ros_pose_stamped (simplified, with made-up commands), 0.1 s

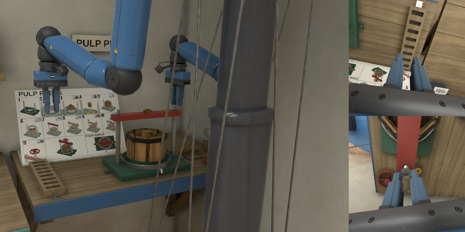R 387 -125 993, 0 -1 -100, 97 22 0, 19. L 388 358 1002, 0 0 -100, 0 100 0, 18. Base. Camera -803 650 1270, 82 -53 -23, -53 -85 5
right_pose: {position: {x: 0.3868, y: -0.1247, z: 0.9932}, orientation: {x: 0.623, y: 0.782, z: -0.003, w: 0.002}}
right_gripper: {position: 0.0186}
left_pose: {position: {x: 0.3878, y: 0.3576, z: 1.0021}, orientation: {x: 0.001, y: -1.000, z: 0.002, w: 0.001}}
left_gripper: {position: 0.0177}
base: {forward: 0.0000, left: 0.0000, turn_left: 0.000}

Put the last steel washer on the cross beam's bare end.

right_pose: {position: {x: 0.3871, y: -0.1247, z: 0.9833}, orientation: {x: 0.623, y: 0.782, z: -0.002, w: 0.002}}
right_gripper: {position: 0.0005}
left_pose: {position: {x: 0.3877, y: 0.3575, z: 1.0024}, orientation: {x: 0.001, y: -1.000, z: 0.002, w: 0.001}}
